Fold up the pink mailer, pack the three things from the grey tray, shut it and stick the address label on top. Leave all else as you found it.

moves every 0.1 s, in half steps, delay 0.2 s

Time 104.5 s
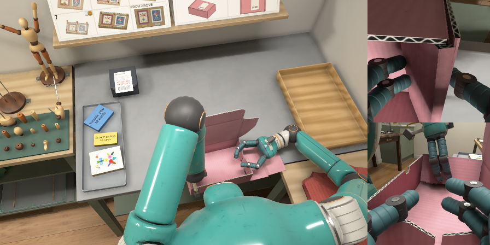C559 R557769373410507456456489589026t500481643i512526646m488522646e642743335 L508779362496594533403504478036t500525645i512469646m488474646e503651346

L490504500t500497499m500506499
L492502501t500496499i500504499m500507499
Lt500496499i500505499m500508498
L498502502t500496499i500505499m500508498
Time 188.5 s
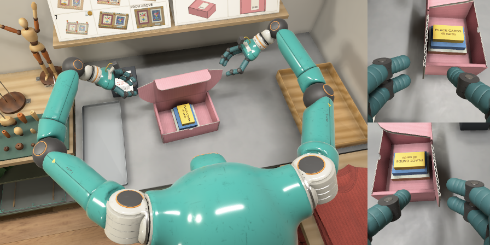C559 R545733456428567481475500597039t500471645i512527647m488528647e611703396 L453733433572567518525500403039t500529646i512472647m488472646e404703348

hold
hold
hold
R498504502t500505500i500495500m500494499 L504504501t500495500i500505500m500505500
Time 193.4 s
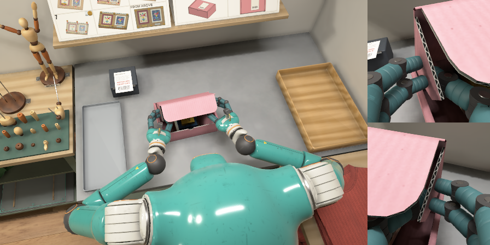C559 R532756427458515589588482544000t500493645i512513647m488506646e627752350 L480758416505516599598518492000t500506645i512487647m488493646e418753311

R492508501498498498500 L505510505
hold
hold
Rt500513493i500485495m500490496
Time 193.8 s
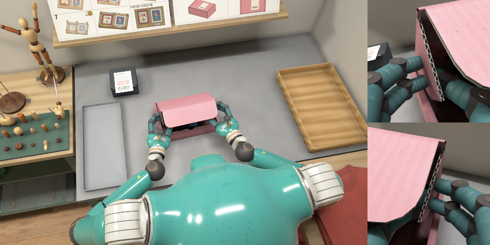C559 R533759426458509590588480543000t500493645i512513647m488506646e625757341 L480760415507509599598520492000t500507645i512487647m488493646e422757305

Rt500505498i500495499m500497499
R494508501t500499500i500501500m500501500
Rt500498500i500501500m500502500
Rt500497499i500501499m500503499 Lt500482490i500521493
Rt500496499i500501499m500503499
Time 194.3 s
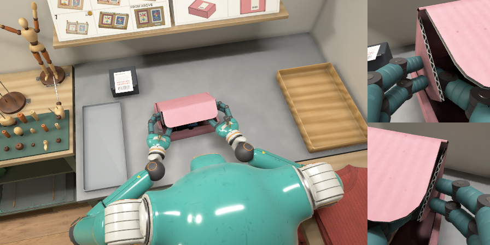C559 R532759425458509590588480543002t500493645i512515648m488508647e625757341 L480760415507509599598520491000t500507645i512488647m488493646e422757305

Rt500487501i500508499m500513500
Rt500479501i500517498m500521500
Rt500474500i500526497m500531499
Rt500473500i500533496m500537497
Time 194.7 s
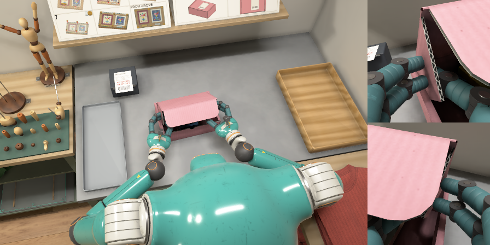C559 R532759425457510590587480544014t500486645i512522647m488513646e625757342 L480760415507509599598520491000t500507646i512489647m488493646e422757305

Rt500478500i500519500m500525499
Ri500505501m500510501
Rm500499502
Rm500497501
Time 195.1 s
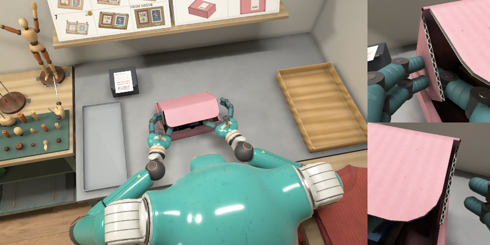C559 R532760426457510590587479544080t500455646i512553645m488551645e625757342 L481760415508509599598520491000t500507646i512489647m488494646e422757305

hold
hold
hold
R506500489i500499500
R512498474
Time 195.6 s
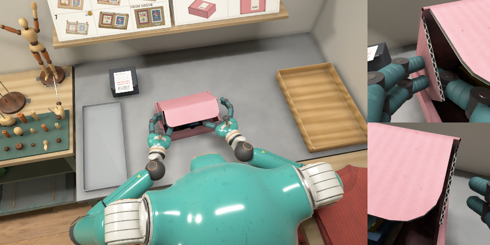C559 R532760426457511590587479544084t500449646i512551646m488551647e625757342 L481760415508509599598520491000t500507646i512489647m488494646e422757305

R525494459e528492468
R538492454
R557490471e547480449 Lt500481489i500518493
R572484495498496500500e552470452
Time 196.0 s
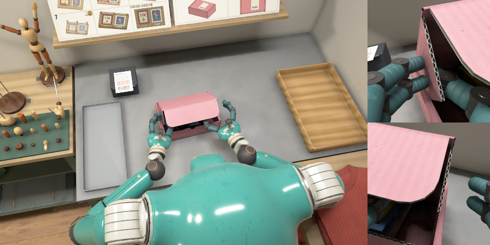C559 R535759421457511590587479544084t500449646i512550646m488550647e628756338 L481760415508509599598520491000t500507646i512489648m488494646e422757305

R562472516491486494500e571438501
R544460527484474487500
R519448533479464482500
R503446533475458480500
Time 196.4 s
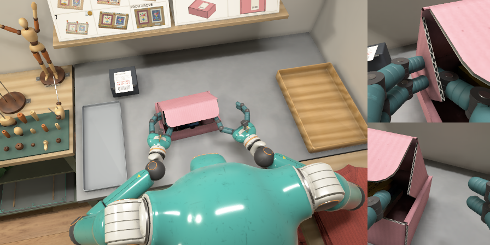C559 R548755418453514587585479549084t500449646i512550646m488550647e641748331 L481760415508509599598520491000t500507646i512489647m488494646e422757305

R498454526477462482500
R500462522480470487500
R501468520480474487500e500378551
R499468518484476489500e491392541
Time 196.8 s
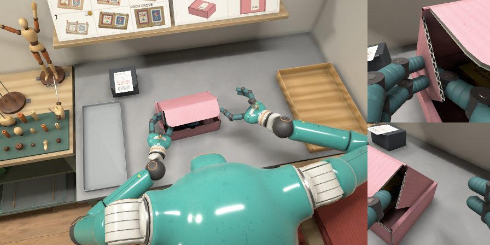C559 R549744424435534568564478573084t500449646i512550646m488550647e655713354 L481760415508509599598520491000t500507646i512489647m488494646e422757305

R496474513487482492500e489416531
R496482510489486492500e488436524
R497486508491488494500e487444520
R497488508491488494500e482444521
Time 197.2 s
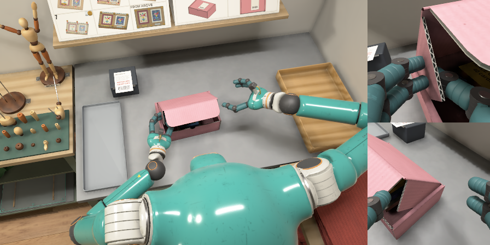C559 R548738428428547551549482585084t500449646i512550646m488550647e654690363 L481760415508509599598520491000t500507646i512489647m488494646e422757305

R496484510493488495500e481446519
R496488512493488495500e483460517
R496486512493488493500e485474516
R478490509486478488500e479502531
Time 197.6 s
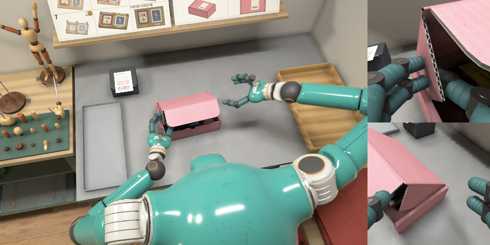C559 R548735429426553541540485590084t500449646i512550646m488550647e650678367 L481760415508509599598520491000t500507646i512489647m488494646e422757305

R450490506476464484500
R424494504471452481500
R411502500471450479500
R409508497471452479500
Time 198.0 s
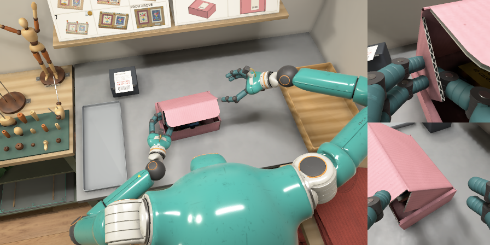C559 R543733431426563523523493597084t500449646i512550646m488550647e644677375 L481761415508509599598520491000t500507646i512489647m488494646e422757305

R412512496473456479500
R422518493479464482500e380512564
R437528490486476488500
R456536487493488493500
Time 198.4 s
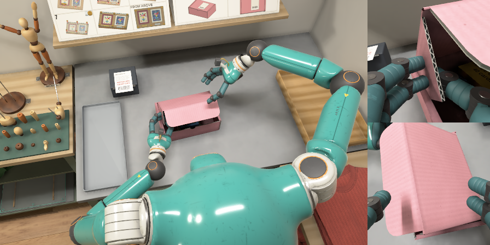C559 R523734429436575482488513598084t500449646i512550646m488550647e620684394 L481761415508509599598520491000t500507646i512489647m488494646e422757305

R468540487
R476534488
R481526491500500500500 Lt500480488m500511495
R488516496
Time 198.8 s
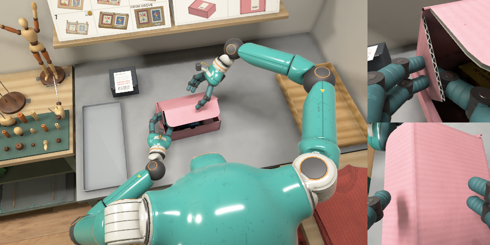C559 R512741426444577470477521595084t500449646i512550646m488550647e605687400 L481760415508509599598520491000t500507646i512489647m488494646e422757305

hold
R502502500
hold
hold
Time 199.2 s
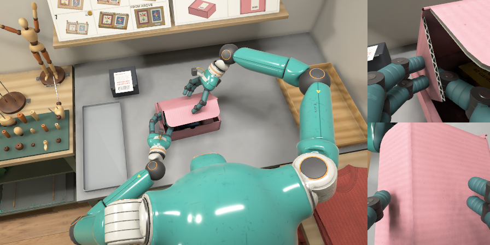C559 R510745424444577469477521595084t500449646i512550646m488550647e603689400 L481760415508509599598520490000t500507646i512489647m488494646e422757305

hold
L500500500500500500500
hold
hold
hold
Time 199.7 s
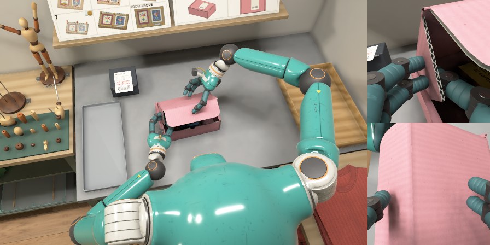C559 R510745424444577470477521595084t500449646i512550646m488550647e604689400 L481760415508509599598520491000t500507646i512490647m488494646e422757305

R509516493516498503500t500503500i500496500m500496500 Lt500483491i500514495m500508496
R516530488531498507500t500511500i500488500m500488500 Lt500493497i500506499m500503499
R511528492533498507500t500502500i500488500m500488500 Lt500501500i500499500m500499500
R504520499531498507500t500502500i500498500m500499500 Lt500502500i500498500m500498500
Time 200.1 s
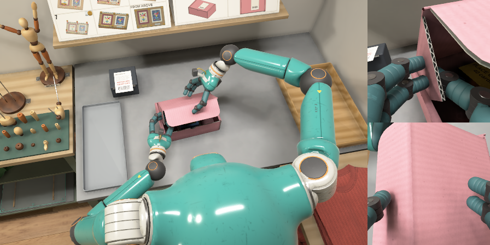C559 R510746424444578473476516596083t500449646i512549646m488550647e606689400 L481760415508509599598520491000t500508646i512490647m488494646e422757305

R500518500529500507500t500501500 L497504491498500502500t500503500i500497500m500497500
R503518496527500506500t500508499i500499500m500499500 L496504477496500501500t500503499i500496500m500496500e501504472
R501514494527500506500t500507500m500496500 L491500456t500511499i500490499m500488500e502506448
R501514492527500506500t500506500i500495500m500494500 L483494444t500520498i500484499m500481501
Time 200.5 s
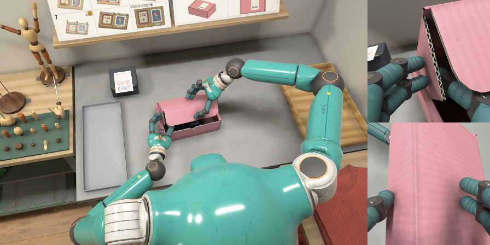C559 R512751423439579491475492597072t500453646i512542646m488543647e614689397 L481761414508509599597520491004t500511646i512487648m488492646e422757304

R501514492519500505500t500504500i500495500m500492500 L464492448t500523497i500484499m500481501
R501514494514500502500t500504500i500495500m500491500e507492497 L443490462501500504500t500518497e472478435
R501520492516500503500m500490500 L429488486502502512500t500507499m500493500
R504524488519500505500 L428490508502504523500t500497501i500498500
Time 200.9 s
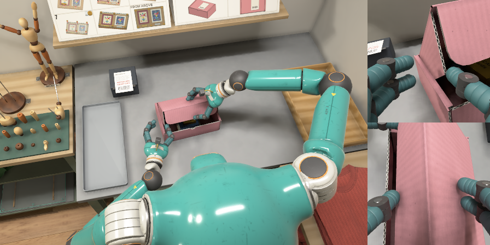C559 R512753422435576506476472593064t500460646i512538646m488543647e618688395 L477760404507511599597520490040t500531645i512473647m488475647e420756292

R504530487517500505500t500504499i500498499m500491499 L438492532502508537500t500494502
R502530486516502503500i500498500 L450494549504512549500t500495501
R502524488510502502500e507522495 L454494555505512558500e445438562
R501516492m500492499e502512498 L456494556504512559500e451434565
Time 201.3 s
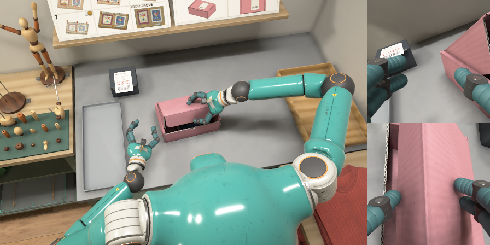C559 R513758421432572515477459588060t500461645i512534646m488542647e620689394 L462758404509511599592537487050t500536645i512468646m488469647e409747289

R501508496500500500500t500502500 L456494558505512558500t500499500e460436560
L458496558503514557500
Rm500492500 L458494556503514559500
Rt500501500i500501500m500493500 L456494556504512559500
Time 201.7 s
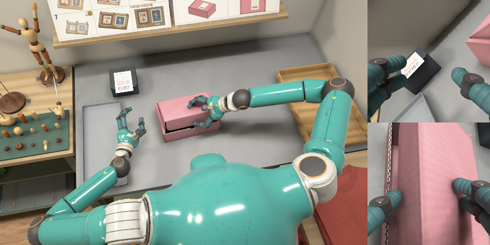C559 R513761419431570520478454586058t500462645i512533646m488542646e621692393 L452756416513513598566573482048t500533645i512468646m488468647e399733302

Rt500500501i500502500m500494500 L456494556505512558500
L458496556503512555500
Rt500501500i500501500m500493500 L466506557502510549500e498464550
Rt500503499i500499500m500489499 L477518555502508537500e508486548
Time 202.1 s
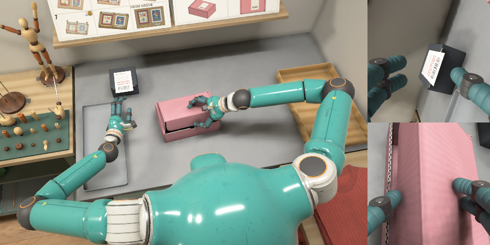C559 R513761419431570520478454586060t500461645i512534646m488542647e621692393 L443755429515517597527594479047t500533645i512468647m488468647e394722312

L489526543501506520500
L497524528501502508500
Ri500499500 L500516512
Rm500491500 L502506502
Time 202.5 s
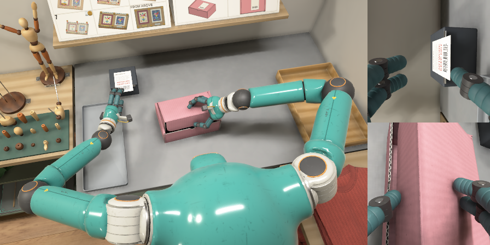C559 R513761419431570519478454586060t500461645i512534646m488542646e621692393 L437758440516521596498598479047t500533645i512468647m488468647e395719321

Rm500492500
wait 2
Rm500491499
R501508492490500498500t500502500m500495500 L499506504t500495500i500505500m500505500
R503518480479502494500t500499500m500500501 L498518514
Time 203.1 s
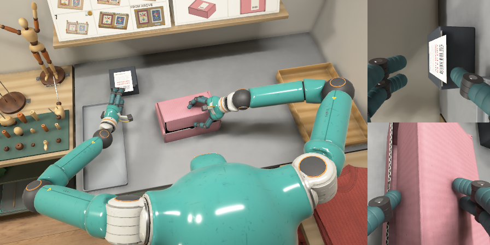C559 R513761419431570520478454586060t500461645i512533646m488542647e621692393 L437760442516521597497598479047t500533645i512468646m488468647e396721322

R503520480473502494500t500498500i500502500m500501500 L496530524t500495500i500505500m500505500
R502514488477500494500t500497500i500503500m500501500 L497536532t500495500i500505500m500505500
R501508494477500494500t500495500i500505500m500500499 L500532538t500495500i500505500m500505500
R503512496469500493500t500492500i500512500m500504500 L503522541t500495500i500505500m500505500
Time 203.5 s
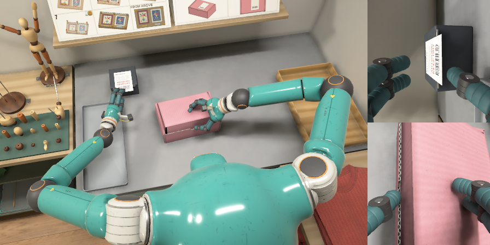C559 R514763416434574511477465591063t500460645i512534646m488547647e619690394 L437763444516521597497598479038t500528645i512473646m488473647e399725324

R502516498467500493500t500489500i500515500m500508500 L506510535t500495500i500505500m500505500
R500518498473500494500i500512500m500508500 L506506527t500495500i500505500m500505500
R500516498483500495500i500507500m500507500 L503504517500500502500t500495500i500505500m500505500
R500516500490500498500m500506500 Lt500495500i500505500m500505500
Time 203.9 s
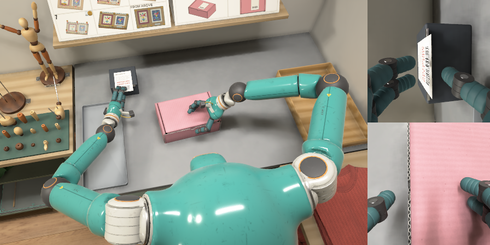C559 R514766415437578496476485596079t500452645i512545647m488552646e616691396 L437768452516521597497598479026t500522645i512478646m488479647e405731329

R500518500 Lt500495500i500505500m500505500
Rm500504501 Lt500495500i500505500m500505500
R500518502492500497500 Lt500495500i500505500m500505500
Re489504504 Lt500495500i500505500m500506500
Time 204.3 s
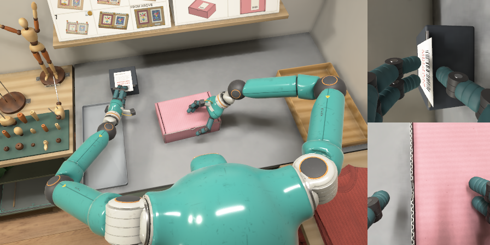C559 R514766414438578492476490597089t500448645i512551647m488556646e615693396 L437769454516521597496598479014t500516645i512484647m488484647e406732331

Lt500495500i500505500m500506500
Lt500495500i500505500m500506500
Rm500503502 Lt500495500i500505500m500505500
L499500504t500499499i500501499m500502499
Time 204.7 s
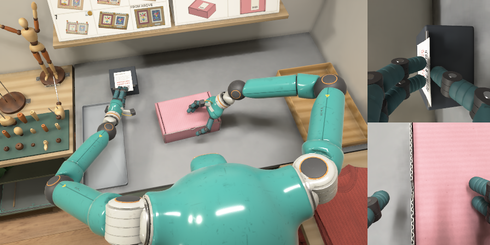C559 R514766414438578493476490597089t500447645i512551647m488556646e615691396 L437769454516521597496598479002t500510645i512490647m488491647e406732331

Lt500495497i500504498m500505497
Lt500491495i500507496m500507496
Rm500504501 Lt500490495i500507497m500508496
Li500507497
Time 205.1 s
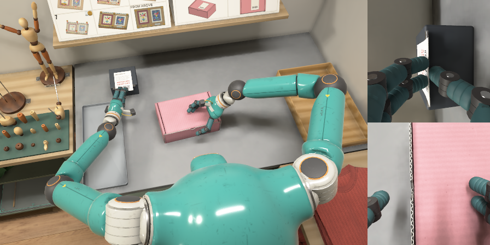C559 R514766414438578493476490597089t500447645i512551647m488555647e615691396 L437769454516521597496598479000t500508645i512492646m488493647e406732331

hold
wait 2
L497502504
Le497494504
hold
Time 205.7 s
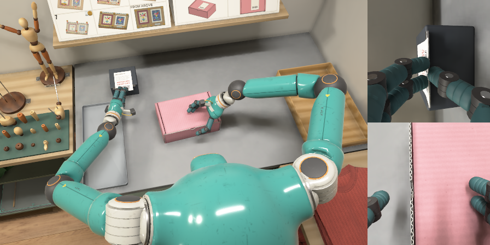C559 R514766414438578493476489597089t500447645i512551647m488555647e615691396 L437769454516521597496598479000t500507644i512493646m488494646e406732331

hold
Rm500505500
R500518500t500503500i500496500m500499500 L497500504
R500512500t500511500i500488500m500489500 L498496500
R500504502i500488500m500488500 L499490494
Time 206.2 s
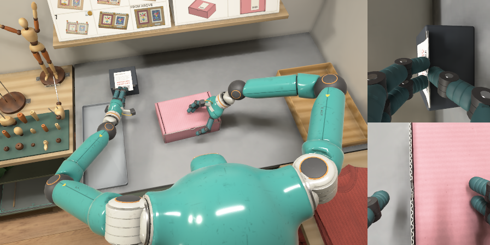C559 R514766414438578493476490597089t500447645i512551647m488555647e615691396 L437769454516521597496598479000t500507644i512493646m488494646e406731331

R503492507492500497500t500508500i500488500m500487500 L501478482
R507482509496500497500t500504500i500488500m500487501 L503466470
R511476520502500498500t500503500i500488500m500487500 L505454466
R515480533507500497500t500505500i500488500m500488500 L508450465498500500500
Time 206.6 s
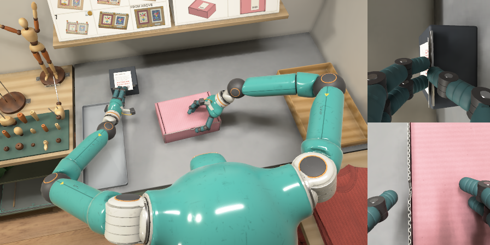C559 R514766415439579491476492597069t500458645i512539647m488549646e615691396 L437767453516521596497598479000t500506644i512493646m488494646e404728331

R518486541509500497500t500511500i500488500m500488500 L508450465496500499500
R517488543511502498500t500512500i500488500m500488500 L510448465e471438489
R522490542511502498500t500512500i500495500m500488500 L522452465496500499500
R522490542511500498500t500512500i500494500m500488500 L538462468494498497500
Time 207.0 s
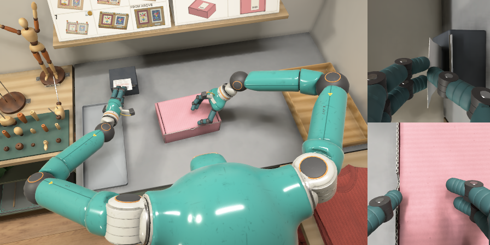C559 R517761422440580495475488596048t500464645i512525647m488534646e616689396 L439755445515522596497598478000t500506644i512493646m488494646e396717327

R520492542511500496500t500512500m500489500 L559476473494498497500
R520492542511500496500t500502499i500495499m500499499 L579486478494498499500
R518492541511500498500t500502500i500498500m500498500 L588492480492498499500e521502544
R516494537509502497500t500502500i500498500m500498500 L595494479492498499500e528508551
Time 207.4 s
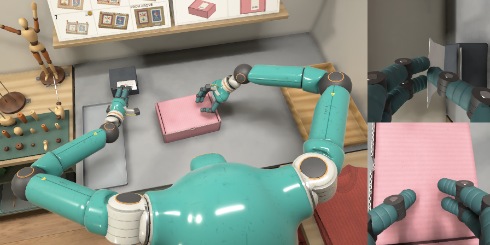C559 R521758431442581502476480595022t500479645i512517647m488520647e617687395 L447746438515525596498597475000t500506644i512493646m488494646e394707328

R514496527506502499500t500507498i500496498m500494499 L594494481492498499500e536516554
R510498516504500499500t500501500i500500499m500500501 L594494481492498499500e542520555
R505500509t500503499i500498499m500498499 L595496479492498499500e550522557
Rt500499501i500503501m500499500 L594494481492498499500
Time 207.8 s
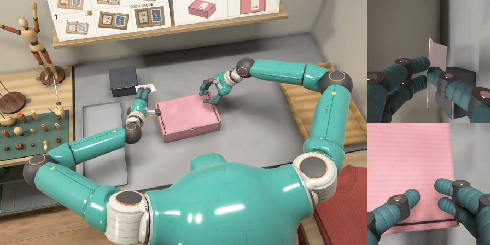C559 R525756439443582508476474594015t500483645i512514646m488517646e618687395 L467745434513530595500595470000t500506644i512493646m488494646e399709338

Rt500502500i500499500m500498499 L596494481490498498500
Rt500505498i500496499m500495499 L594496481490498498500e570524558
Rt500509497i500493498m500493498 L592494481492498499500e574522555
Rt500498501i500503501m500501501 L588496482494498499500i500508497e575520549
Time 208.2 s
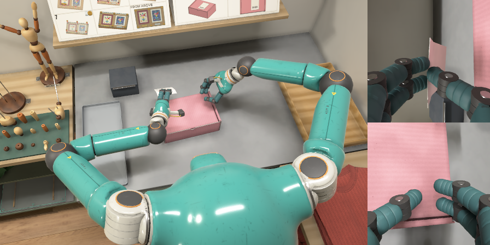C559 R525756440443582508476474593013t500484645i512514646m488515646e618687395 L488744431512536593501593464000t500506644i512493646m488494646e411715351

L571506485494498497500e565520535
L551516488494498497500
L528526492494498499500
L511532494492500499500
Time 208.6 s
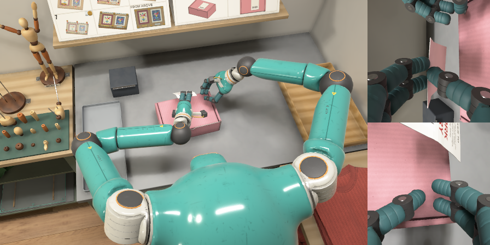C559 R525756440443582508476474593010t500486644i512513646m488513646e618687395 L507743427511540591503591459000t500506644i512493646m488494646e426719362

L504536490490500498500
L502536488487500496500
L505534485481500495500e498502498
L505532483477500494500
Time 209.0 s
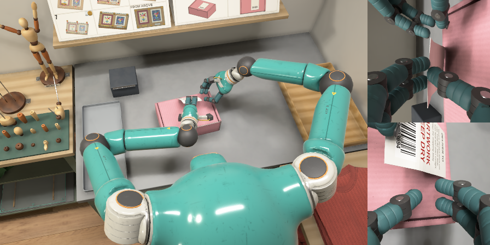C559 R525756440443582508476474593013t500484645i512515646m488515646e618687395 L511750425511545589504589454000t500506644i512493646m488494646e430723362

L503530484475500494500
L502530486477500494500
L501522492482500497500
L503516496488502498500
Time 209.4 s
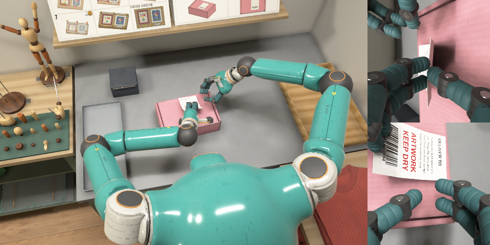C559 R525756440443582508476474593013t500484645i512515646m488515646e618687395 L512757422514558580509580440000t500506644i512493646m488494646e430724361

L500508498
L498504498498500500500
L500500500
hold
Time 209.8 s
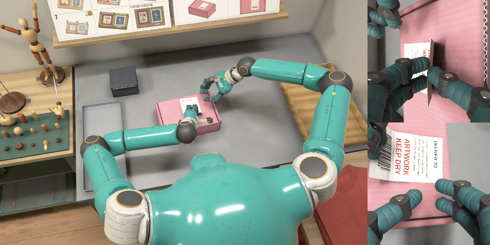C559 R525756440443582508476474593013t500484645i512515646m488515646e618687395 L512761420515565574510574433000t500506644i512493646m488494646e430724361

hold
hold
L500500498
hold
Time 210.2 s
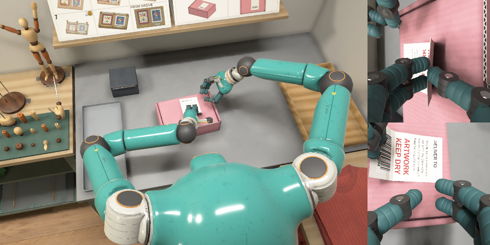C559 R525756440443582508476474593013t500484645i512515646m488515646e618687395 L512761420515565574510574433000t500506644i512493646m488494646e430724361

hold
hold
R486508498498500500500 L500500500t500496499i500504498m500503499
R470516495496500499500 L500498500t500501500i500501500m500501500
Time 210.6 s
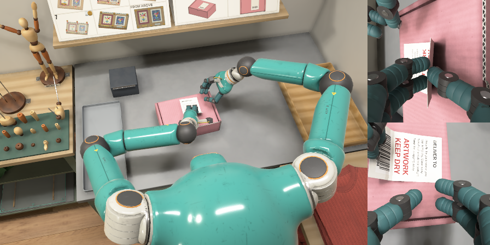C559 R525756440443582508476474593013t500484645i512515646m488515646e618687395 L513761420515565574510574433000t500506644i512493646m488494646e430724361

R454524495494500499500e456510519 L500498500t500501500i500498500m500498500
R446530495492500499500 L500496500t500503500i500497500m500497500
R456534495494500499500 Lt500504500i500496500m500496500
R474534496496500499500 L500498500t500509500i500492500m500491500
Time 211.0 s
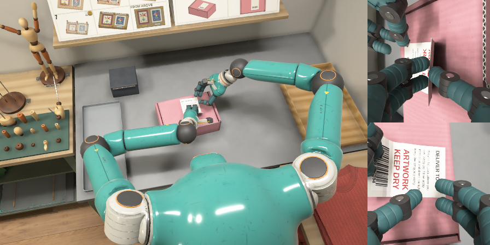C559 R518760439444582505476477594014t500484645i512515646m488515646e612688397 L513761420515565574510574433000t500508645i512492646m488493646e430724361

R488528498 Lt500512500i500491500m500490500
R496524499 Lt500512500i500492500
R500524498498500498500t500498501m500502501 Lt500509500
Lt500505500
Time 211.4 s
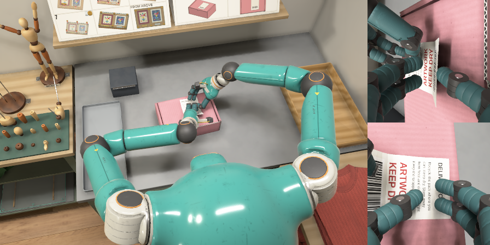C559 R513765438444583504476479595012t500485644i512515646m488514645e606692399 L513760420515565574510574433018t500519645i512484646m488484646e430724361

Rt500497502m500503502
Rt500496502m500503503
Rt500500501i500498499m500502501 Lt500499500
Rt500504499i500495498m500498500 Lt500497500
